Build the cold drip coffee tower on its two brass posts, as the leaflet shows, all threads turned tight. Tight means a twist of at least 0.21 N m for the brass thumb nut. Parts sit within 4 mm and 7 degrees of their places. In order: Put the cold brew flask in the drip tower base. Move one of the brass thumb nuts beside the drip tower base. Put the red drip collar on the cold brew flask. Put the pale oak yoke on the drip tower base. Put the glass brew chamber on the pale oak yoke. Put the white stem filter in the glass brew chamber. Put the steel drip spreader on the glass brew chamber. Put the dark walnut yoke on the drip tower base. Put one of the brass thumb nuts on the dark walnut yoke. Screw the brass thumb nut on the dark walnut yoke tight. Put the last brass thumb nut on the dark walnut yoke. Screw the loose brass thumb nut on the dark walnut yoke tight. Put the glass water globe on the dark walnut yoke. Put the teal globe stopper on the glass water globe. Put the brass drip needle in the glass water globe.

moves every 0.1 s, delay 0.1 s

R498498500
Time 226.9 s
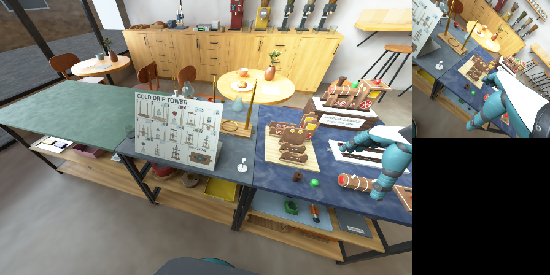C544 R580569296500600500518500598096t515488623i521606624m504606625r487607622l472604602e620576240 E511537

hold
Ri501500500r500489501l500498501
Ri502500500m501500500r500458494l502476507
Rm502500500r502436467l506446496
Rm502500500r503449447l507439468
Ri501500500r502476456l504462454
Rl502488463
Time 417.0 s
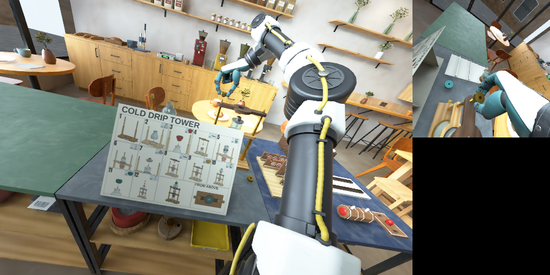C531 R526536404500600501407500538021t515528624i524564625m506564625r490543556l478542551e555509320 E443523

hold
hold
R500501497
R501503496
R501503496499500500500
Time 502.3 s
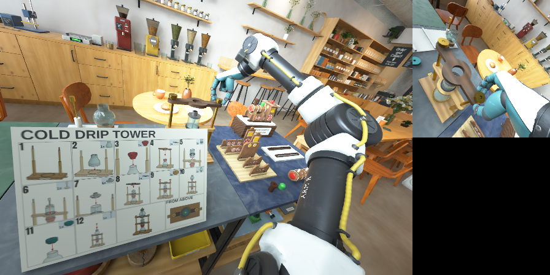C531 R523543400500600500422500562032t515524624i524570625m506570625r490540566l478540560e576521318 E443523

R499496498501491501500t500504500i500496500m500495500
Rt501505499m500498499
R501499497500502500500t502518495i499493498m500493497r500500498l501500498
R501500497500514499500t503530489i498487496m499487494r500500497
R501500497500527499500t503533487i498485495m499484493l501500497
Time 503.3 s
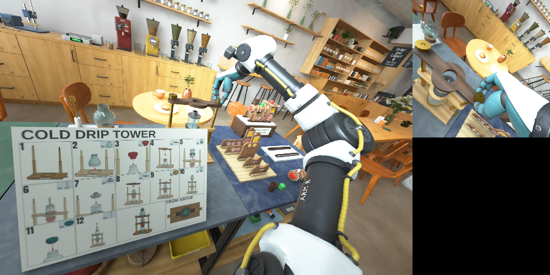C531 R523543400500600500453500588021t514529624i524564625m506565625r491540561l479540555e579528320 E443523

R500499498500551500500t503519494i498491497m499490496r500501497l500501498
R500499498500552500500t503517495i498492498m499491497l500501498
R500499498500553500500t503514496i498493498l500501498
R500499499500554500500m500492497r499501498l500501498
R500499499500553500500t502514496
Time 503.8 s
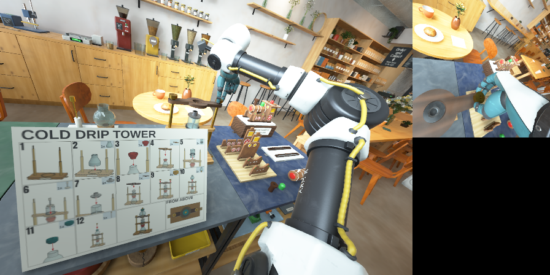C531 R523543400500600500541500591022t515529624i525565625m506565625r491541557l478541552e568511317 E443523

R501498498500554500500t501516495i498492497r499501499
R500499498500549500500t501517495i498491497m500491497r500502499
R500499498500540499500t501519494
R500498498500532499500t502521493i498489497m500490496r500501500
R501498498500528500500t503522493m500489496
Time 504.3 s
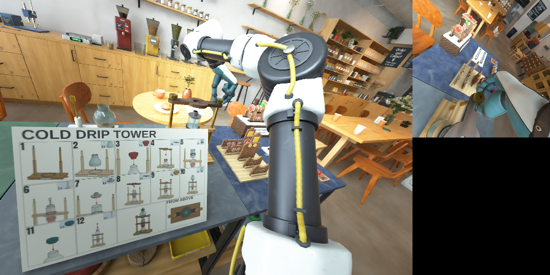C531 R523543400500600500597500526022t515528624i524565625m506565625r490543556l478542551e535503319 E443523

R500499498500522500500t501511497i499495499m500494498
Rt500499500i500501500m499500500
R500499497500496500500t500498500i500502500m500502500
R501498497500483500500t501496500i500503500m500503500
R502498497500475500500
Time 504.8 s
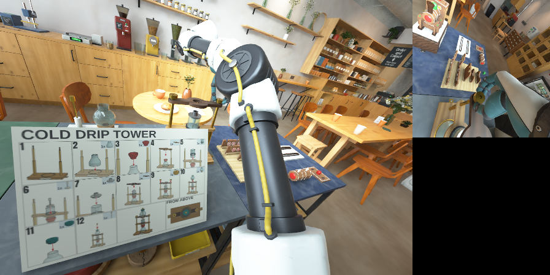C531 R523543400501600499600499499025t514527624i524567625m505567626r490543556l478542551e523509323 E443523

R501498498501471500500t500498500
R501499498500464501500m500501500r500499502l500499501
R501499498500455501500r500498504l501497503
R501498498500448500500i500501500r500497505l501498505
R501498498501447500500r500499506l500499503
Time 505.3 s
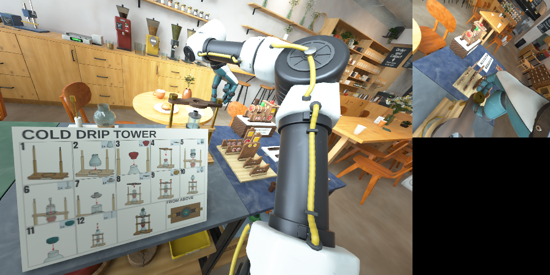C531 R523543400501600499584500555030t515524624i524569625m506569626r490542558l478540552e548502317 E443523

R500498499500448501500l500500502
R500499499500447501500r500500504l500500502
R500499499500447500500r500500502
R500499498500449500500t500499501r500500502
R500498498500452500500l500500502
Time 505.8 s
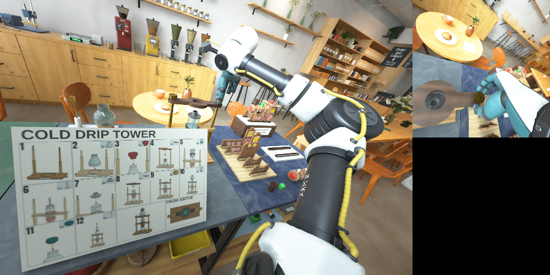C531 R523543400500600500502500600031t515524624i524570625m506569626r490540565l478539557e576522319 E443523

R500498498500455500500
R501498498500458500500
R502498498500461500500l501500501
R501498498500464500500
R500497498501468500500
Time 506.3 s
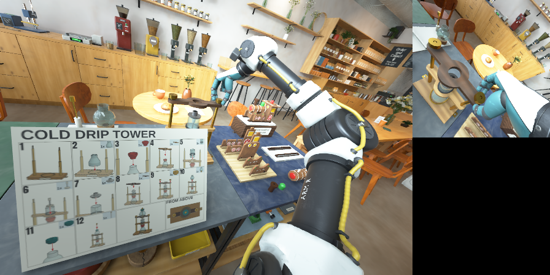C531 R523543400500600500430500571032t515523625i524570625m506569626r490541566l478539559e578524319 E443523

R499496498501479501500
hold
hold
hold
hold
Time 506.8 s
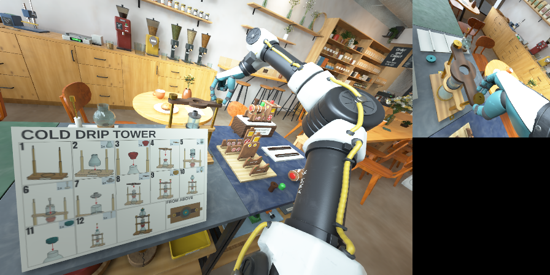C531 R523543400500600500411499546032t515523625i524570625m506569626r490541566l479539559e571515318 E443523

Rt500507500i499495500m500494500
hold
Ri500495500
R501499498500502500500t501506498i500499499m500498498
R501500498500513500500t501515496i499496499m500494497r500500498l500500498
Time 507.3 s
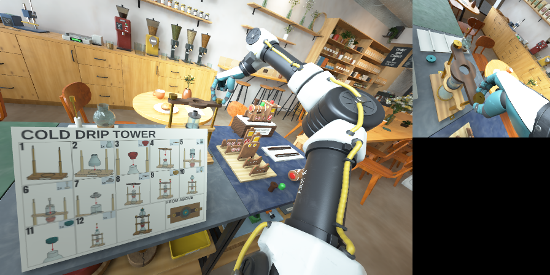C531 R523543400500600500412500547025t515526625i524566626m506566626r490541566l479539559e571515318 E443523

R501500498500526500500t502519494i499494498m500492496r500500497
R500499498501533500500t502520493i499491497m500490496l501500497
R500499498501538500500t503522493i498489497m500488496r500500497
R499499498500541500500r500500497l501501498
R500498499500544500500t503523492i498489497m500488495l500500498
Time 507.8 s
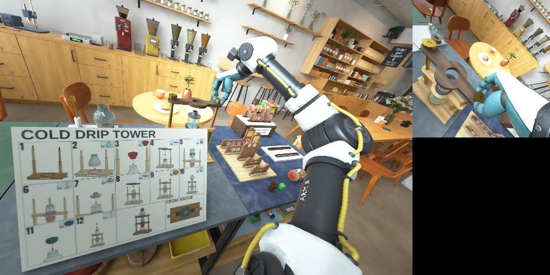C531 R523543400499600501446499584022t515529624i524565625m506566625r490540562l479539556e579528320 E443523

R500499498500548499500t503522492i499490497r500500497l500500498
R500499498500551499500t502520493i499491497m500490496l500500498
R500498498500553500500t502519494i498492498r500501497l500501498
R500498499500553500500m499491496l500501498
R501498499500553500500r500501498
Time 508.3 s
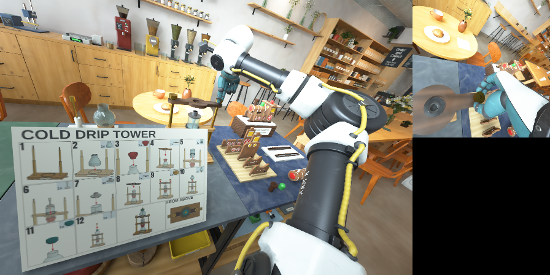C531 R523543400500600500532500595022t515529624i524565625m507566625r490541558l479540553e573516318 E443523

R501498499501554500500l500501499
R501498498501554500500
R501498498500550500500t502520494i499491497m500491497r499501499l500501499
R500498498500540500500t501518494i499492497m500492497
R500498498500531500500t501517495i499493498m500493498
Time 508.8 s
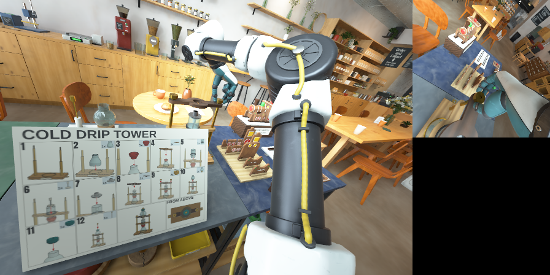C531 R523543400500600500595500531022t515529624i524565625m506565625r490542557l478541551e541502318 E443523

R501498498500528500500m500492497r500501499
R500498497500522500500t501509498i499496499m500496499
Rt500501500i500499500m500499500r500499500
R501498497500496500500t500498500i500502500m500502500r500499501
R502498497500483499500t500496500i500503500m500503500
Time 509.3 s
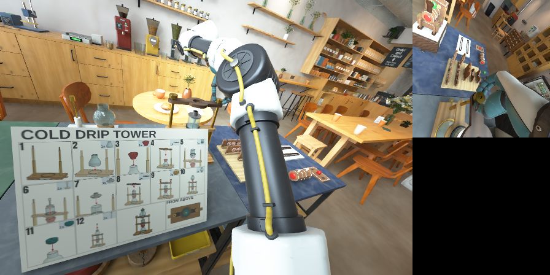C531 R523543400500600500600500496024t514528624i524566625m506567626r490542556l478542551e523509323 E443523

R501499497500474500500
R501499498500470500500
R502499498500463500500t500499500i500499500r500500502l500499501
R501499499500454500500i499500500r500498503l501497503
R500498498500448501500i500501500r500499506l501498505
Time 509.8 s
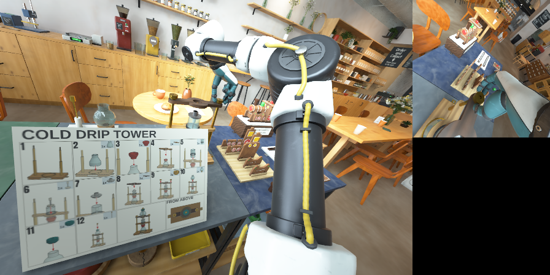C531 R523543400501600499588499548030t515524624i524569625m506569625r490541558l478541551e542502318 E443523

R500498498500447501500r500499504
R500498498501447501500l500500502
R500499499500447501500r500500502l500500502
R500499499500448500500r500500502
R500499498500449500500r500500502
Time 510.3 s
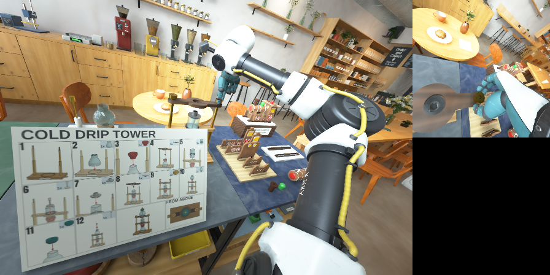C531 R523543400500600500510500599031t515524624i524570625m506569625r490540563l478539556e573517318 E443523

R500498498500452500500r500500502l500500502
R501498498500454500500r500500502
R501498498500457500500
R501498498500462500500l501500501
R501497498501465500500
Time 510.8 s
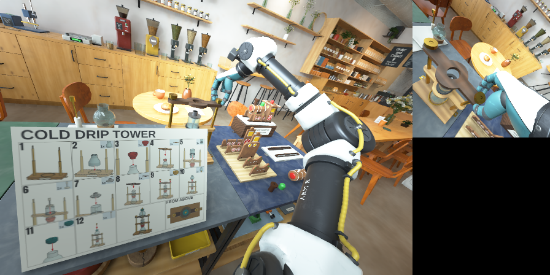C531 R523544400500600500433500575031t515524624i524570625m506569625r490540566l478539559e579527319 E443523

R500497498501468500500t500505500i500496500m500495500
R500497498501480501500
Ri500496500m500495500
Rt500501499i500501500m500499499
R500498498500500500500t501515496i499495499m500493497r500500498l500500499
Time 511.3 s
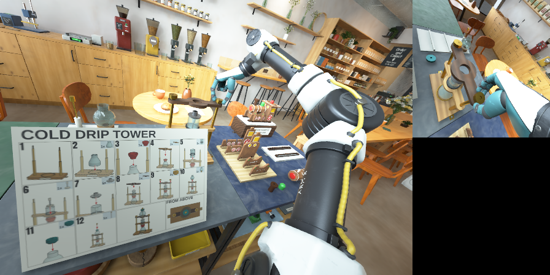C531 R523543400499600501411499546025t515526625i524566625m506566626r490540566l479539559e572516318 E443523

Rt503526491i498489496m500487494r500500497l500500497
Rt504533487i498485495m500484493
R500498497500503500500r500500497l501500497
R501499497500515500500t503532487r500500497l501501498
R501499497500527500500t502530488i498488496l501501498
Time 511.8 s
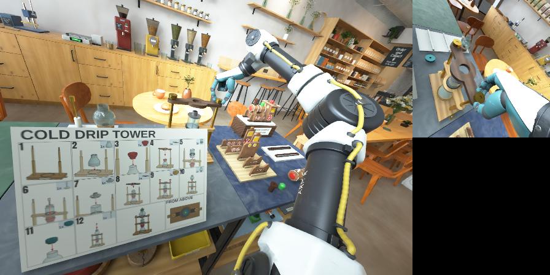C531 R523543400500600500413500549021t515529624i524564624m507565625r490540562l479539556e572516318 E443523

R500498497500534500500t503527491i498489497m499487495r500500497l500500498
R500498498500538500500t503524492i498490497m499487495l500500498
R500498498500541500500t504522492i498491497m499488495r500501497l500500498
R500498498500545500500t503520494i498492498m499488496l500501498
R500498498500549499500t503518494m500489496r500501498
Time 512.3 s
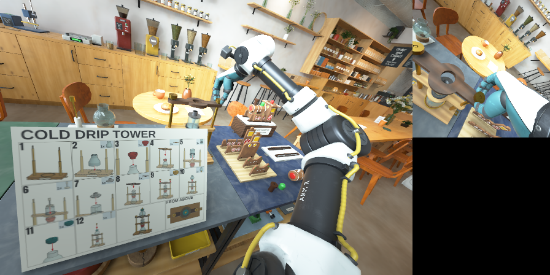C531 R523543400500600500462500592022t514529624i524565625m506565625r490540558l479540553e580529320 E443523

R500498498500551499500i499492498r500501498l500501499
R500498498500553500500t502518495m500490496l500501499
R500498499501552500500r499501499
R500498499501553500500
R501498498500554500500
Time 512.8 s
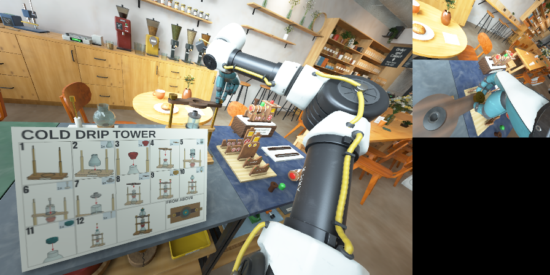C531 R523543400501600500550499586022t515528624i524565625m506565625r490542556l478541551e567511317 E443523

R501498498500554500500
R500498498500549500500
R500498498500539500500
R501498498500531500500
R501498498500528500500t502517495i498493498m500491497r500501500
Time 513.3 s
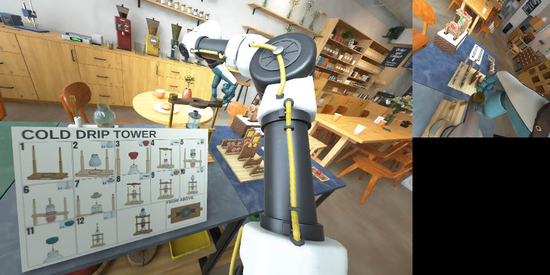C531 R523543400500600500598500519022t515529624i524565625m506565625r490542556l478541551e535503319 E443523

R500498498500521499500t501508498i499497499m500496499
Rt501500500i500501500m500501500r500499500
R501498497501494500500t500498500i500502500m500502500r500499500
R502498497501481500500t500496500i500504500m500503499
R502498497500474500500i500503500
